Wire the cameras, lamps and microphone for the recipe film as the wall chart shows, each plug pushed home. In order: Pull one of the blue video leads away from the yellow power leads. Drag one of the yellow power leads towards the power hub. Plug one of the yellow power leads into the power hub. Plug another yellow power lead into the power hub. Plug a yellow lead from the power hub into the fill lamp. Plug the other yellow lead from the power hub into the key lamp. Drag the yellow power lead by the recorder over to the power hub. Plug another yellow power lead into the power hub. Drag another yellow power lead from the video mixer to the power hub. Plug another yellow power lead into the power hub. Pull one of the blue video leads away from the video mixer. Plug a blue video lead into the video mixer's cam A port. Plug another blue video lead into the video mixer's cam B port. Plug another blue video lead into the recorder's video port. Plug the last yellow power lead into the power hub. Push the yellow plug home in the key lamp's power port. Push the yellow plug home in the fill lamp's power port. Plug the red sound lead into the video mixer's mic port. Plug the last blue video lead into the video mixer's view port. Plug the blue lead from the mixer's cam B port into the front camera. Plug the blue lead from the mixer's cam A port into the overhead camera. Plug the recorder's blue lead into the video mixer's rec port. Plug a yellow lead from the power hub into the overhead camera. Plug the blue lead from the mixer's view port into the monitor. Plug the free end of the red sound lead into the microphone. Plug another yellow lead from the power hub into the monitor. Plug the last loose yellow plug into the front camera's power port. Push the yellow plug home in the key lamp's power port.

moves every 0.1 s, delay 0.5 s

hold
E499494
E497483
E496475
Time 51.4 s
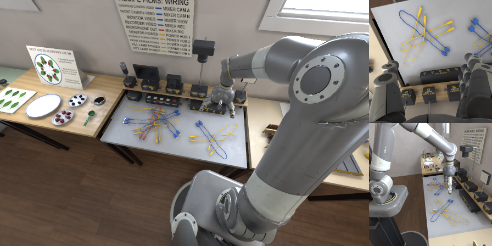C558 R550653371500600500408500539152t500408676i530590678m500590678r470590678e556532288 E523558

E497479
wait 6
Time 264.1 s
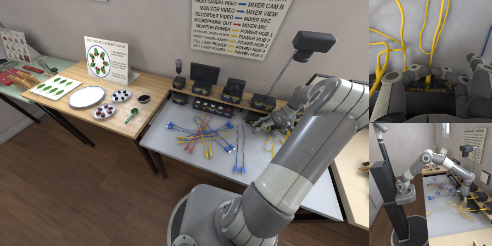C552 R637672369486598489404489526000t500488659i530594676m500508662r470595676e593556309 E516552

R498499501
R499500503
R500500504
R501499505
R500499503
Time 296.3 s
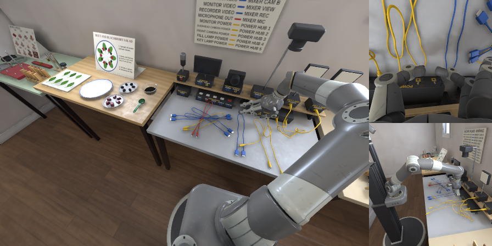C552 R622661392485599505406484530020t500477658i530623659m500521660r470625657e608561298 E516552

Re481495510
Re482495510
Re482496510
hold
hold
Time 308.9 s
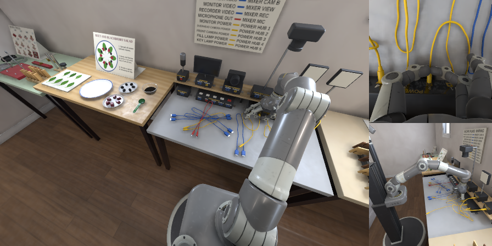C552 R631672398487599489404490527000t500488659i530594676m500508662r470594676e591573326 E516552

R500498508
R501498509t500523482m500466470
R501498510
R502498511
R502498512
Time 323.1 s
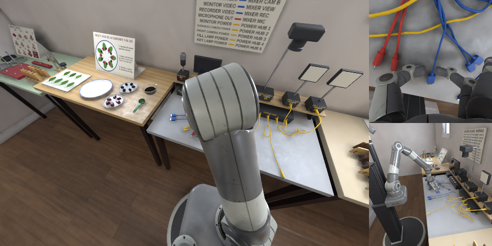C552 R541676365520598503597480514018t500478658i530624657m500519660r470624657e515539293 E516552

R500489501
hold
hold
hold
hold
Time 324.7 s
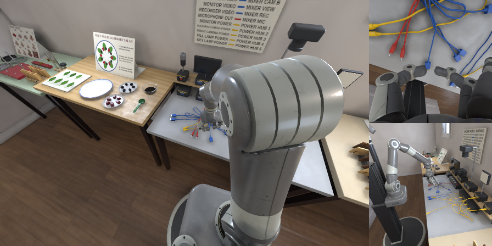C552 R541658365517599502598483514016t500479658i530624657m500519660r470625657e528532284 E516552

R503500503500496500500t500503499i500498502m500494498r500498502
R506500507500488501500t500502500i500500499m500498500r500500501
R510500512500480501500t500505498i500497502m500492497r500497503
R516499517500472501500t500501501i500501499m500501501r500501499
R518500521500466502500
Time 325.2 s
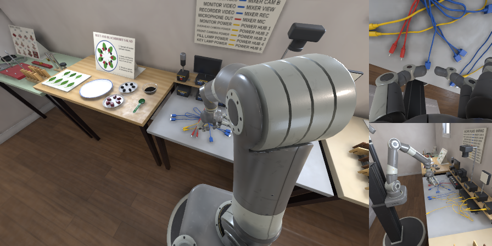C552 R541658365517599502598483514016t500479658i530624657m500519660r470625657e530532284 E516552

R519500522499465502500t500499501
R520500522499465501500r500503497
R519499522500465501500
R519499522499464501500
R520500522499464501500
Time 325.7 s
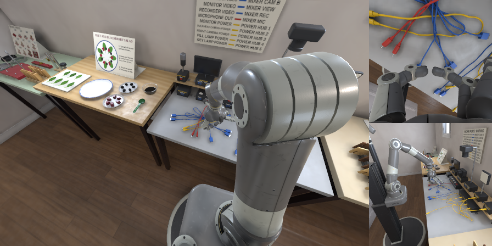C552 R547658371513599507586485549008t500482657i530623658m500514659r470622659e532532286 E516552

R520500524499463501500
R520500524499462501500r500504496
R520500524499462500500
R521500525499461500500
R521500525499460500500
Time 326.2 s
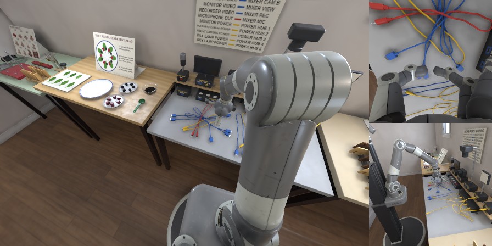C552 R557658384505599511535488593012t500482658i530625657m500517660r470622659e540534294 E516552

R519502522499466499500
R513504516499475499500
R507504509500485500500
R504503504500493500500
hold
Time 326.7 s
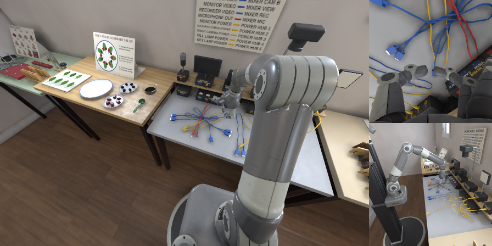C552 R569658399496600507455492589012t500482658i530625657m500517660r470622659e554543309 E516552

hold
hold
hold
Rt500492500m500508500
R500500499500502500500
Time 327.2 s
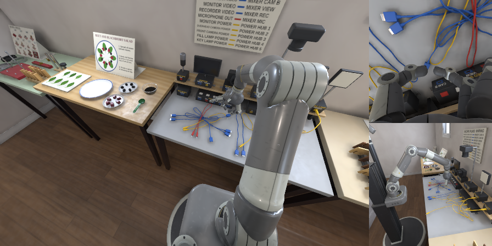C552 R573660404495600505433493573012t500482658i530625657m500517660r470622659e558547314 E516552

R499500497501506500500
R499499495501510500500t500496500
R498499493500517500500
R497500492500524500500
R498500492500531500500
R499500492500537500500
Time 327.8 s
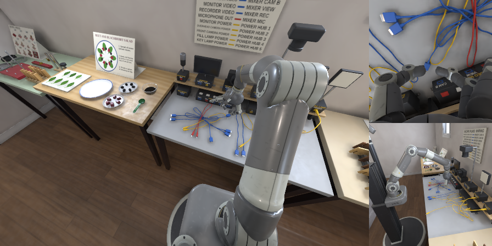C552 R573660404495600505435493575023t500476658i530625657m500523660r470622659e558547314 E516552

R499500492500543500500e480496496
R499500493500546500500
R499500494500548500500
R501500496500549500500
R502500498500549500500
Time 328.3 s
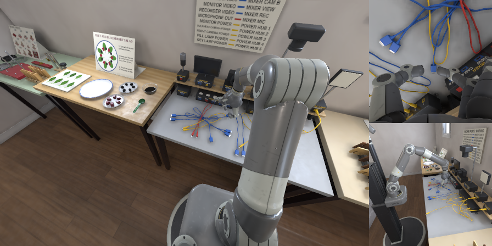C552 R572660399499600508482492598028t500474658i530625657m500524660r470622659e552543310 E516552

R502500500500549500500
R503500502500549499500
R504500503500548499500
R504500506500548500500
R506500508500549500500
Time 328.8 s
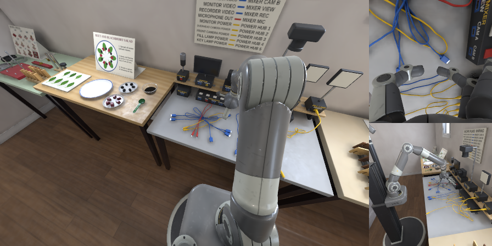C552 R573660397505600506562492578028t500474658i530625657m500524660r470622659e543543310 E516552

R507501510500549499500e484522520
R506500511500547499500e486524521
R506500511500543500500
R508500511500539500500
R508500510500533500500
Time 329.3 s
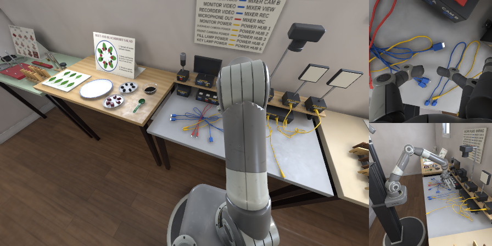C552 R575660398508600500600492495028t500473658i530625657m500524660r470622659e534548315 E516552

R506501510500526500500
R505500508500519500500
R503500506500512500500
R502500504500506500500
R501500502500503500500
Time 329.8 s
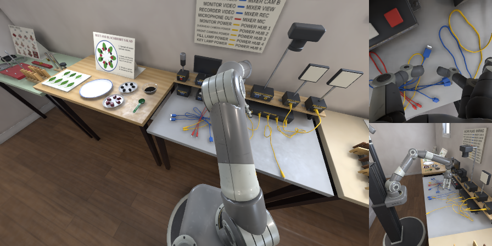C552 R578660404506600493562491422028t500473658i530625657m500524660r470622659e528560326 E516552

hold
hold
R501502500500499500500
R501506500500498500500
R501513500500498500500
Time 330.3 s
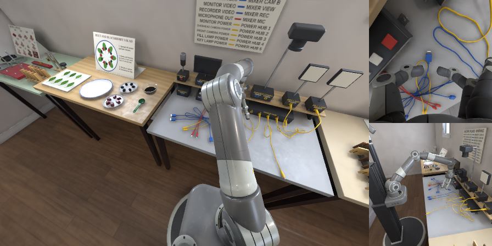C552 R580660408504600491538491408028t500473658i530625657m500524660r470622659e529567331 E516552

R500519500500498500500
R500522500500498500500
R500523500500498500500
R500522500
R500520500
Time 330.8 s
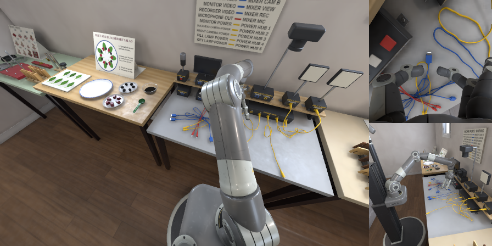C552 R580662408504600491539491408028t500473658i530625657m500524660r470622659e529567332 E516552

R500514500
R500508500
R500503500
hold
hold
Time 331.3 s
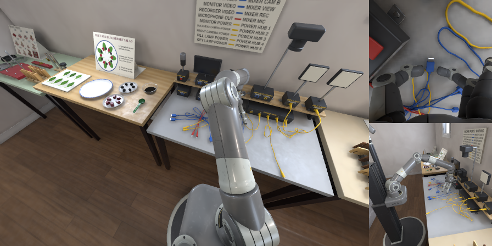C552 R581674408504600491542490410028t500473658i530625657m500524660r470622659e529572334 E516552

hold
Rt500505501m500496500r500503498
Rt500506501m500495500
hold
Rm500495500
Rt500502501m500499500
Rt500504497i500497503m500488494r500497503
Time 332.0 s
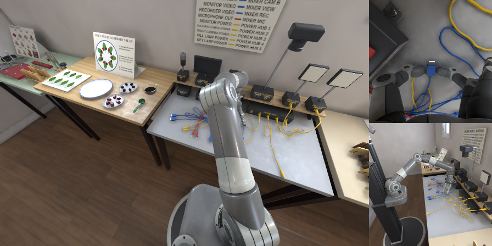C552 R581677408504600492542491410027t500474657i530625657m500524660r470622659e529573336 E516552

Rt500512492i500493506m500477485r500493506
Rt500518488i500493506m500468477
Ri500492506m500471480r500492506
R500496500t500519489i500492506m500470481r500492506
R500491500i500492506r500492506
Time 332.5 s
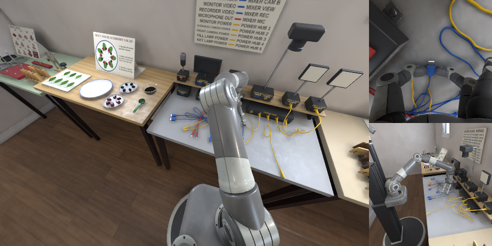C552 R581677408504600492542491410017t500479658i530625657m500520660r470625657e529573336 E516552

R500486500i500492505r500492505
R500483500i500492505r500492505
R500485500i500492505r500492505
R500489499i500492505r500492505
R500494500i500493504r500492505
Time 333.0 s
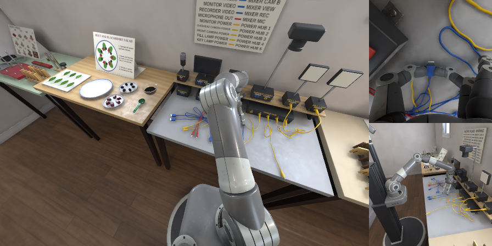C552 R581676408504600491542490410013t500481656i530614666m500517658r470614665e529573335 E516552

hold
hold
hold
R501499492499502500500i500498501r500500499
R503499483498504499500
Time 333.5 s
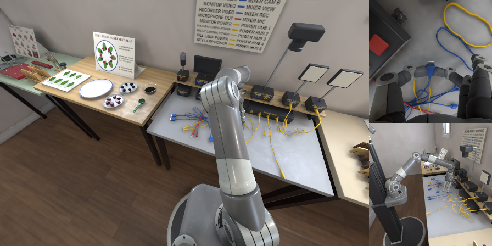C552 R581669408504600491541491409013t500480657i530602673m500517659r470602673e529570333 E516552

R504500473497506499500
R505503467496507499500r500497501
R504510470496507498500
R503517478496506499500
R502517489
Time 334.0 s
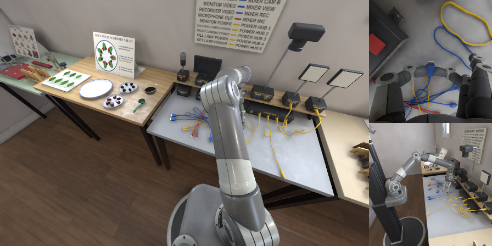C552 R581669405504599490540489409013t500480657i530599675m500517659r470598675e529569333 E516552

R501512496
R500506499
R500502500500500499500
hold
hold
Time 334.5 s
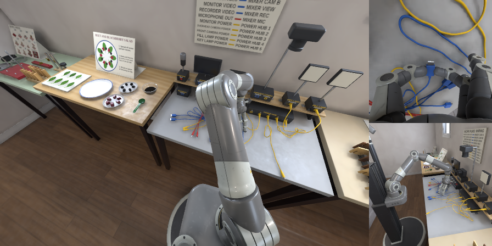C552 R583674391505599484528483406013t500480657i530598676m500517659r470595676e525566330 E516552

hold
hold
hold
Rt500514492m500477487
Rt500504498m500493497
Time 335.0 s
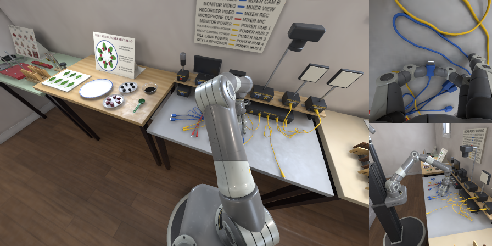C552 R583676391505598483528483406013t500480657i530598676m500517659r470595676e525568331 E516552

Rt500499500m500501500
Rt500498500m500502500
Rt500496500m500503500
Rt500495500i500502499m500503500r500502499
Rt500494501i500514492m500505500r500515492
Rt500496501i500520487r500517491
Rt500498501i500520487r500517490
Ri500513491r500516489
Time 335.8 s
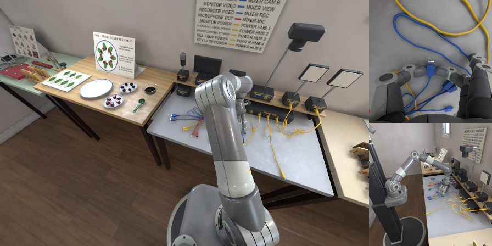C552 R583676391505598483528483406018t500479657i530598676m500520660r470595676e525568331 E516552

R500498500t500499501i500509493r500513490
R500491500i500505495r500510492
R500482500
R500471500i500503497
R500465500i500505496r500501499
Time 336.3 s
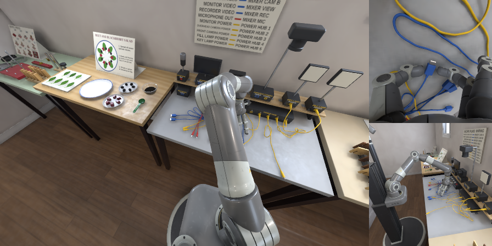C552 R583676391505598483528483406027t500474657i530617663m500524660r470612667e525568331 E516552

R500470500i500505496
R500480500i500505496
R500491500i500501499
hold
R500500500
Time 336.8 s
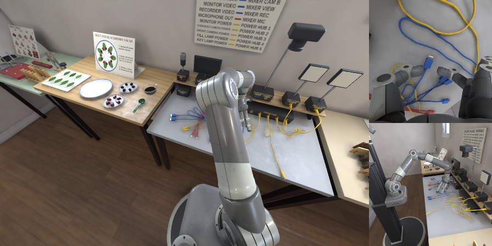C552 R583666391505599484528483406029t500473658i530620661m500525660r470624658e525564328 E516552

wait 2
Re507495498
Re515489495
Re518488494
Re519489494
Re519490494
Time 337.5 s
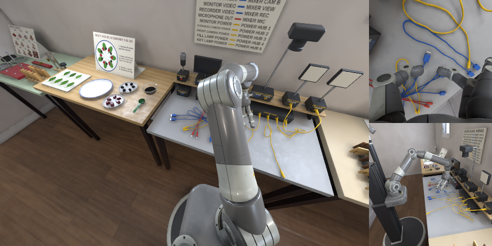C552 R583659391505598483528483406029t500473658i530625657m500525660r470624657e526560325 E516552

Re519490494
Re519491494
Re518493495
Re518494495
Re518494495
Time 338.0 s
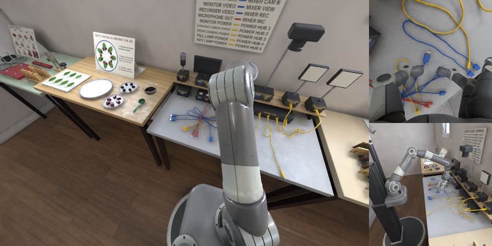C552 R583659391505598483528483406029t500473658i530625657m500525660r470624657e535554322 E516552

Re518495495
Re517496496
hold
hold
hold
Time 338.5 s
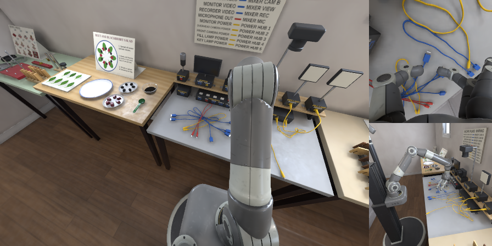C552 R583659391505598483528482406029t500473658i530625657m500525660r470624657e543551320 E516552

hold
R500500500500499500500t500502500m500499501
R500500500500497500500t500505500m500496501
R499500500500493500500
R499500500501488501500t500504500m500495500
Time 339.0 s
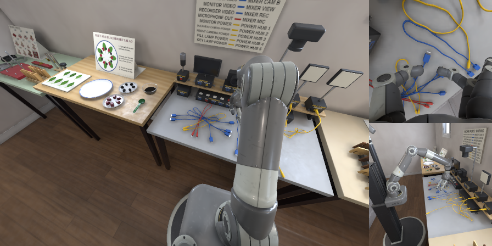C552 R583659391505598483528483406029t500473658i530625657m500525660r470624657e549549318 E516552

R498499500501480501500t500503500m500494500
R498499499501472500500t500503500
R496500499502465501500t500503500
R496500499502460502500t500501499m500497499
R497500499501456502500t500505497i500496503m500491495r500495504e510490485
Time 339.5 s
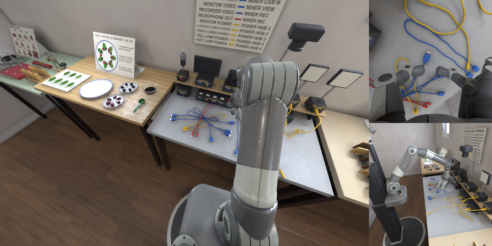C552 R583659391506598484534483407023t500476658i530625657m500522660r470624657e549549318 E516552

R497500499501454501500t500501499i500499500m500498499r500500499
R496499499501454502500t500501500i500501499m500502501r500501499
R496499499500454502500
R497500500500454502500
R496500500500454502500
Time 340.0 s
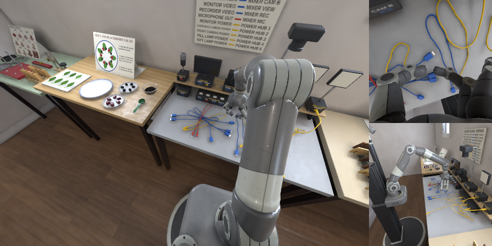C552 R581659391511599492580486441013t500479658i530625657m500516660r470624657e551545312 E516552

R496499499499455502500
R497500499499455502500
R497500500499455502500
R497500500498458502500
R498500500498463501500
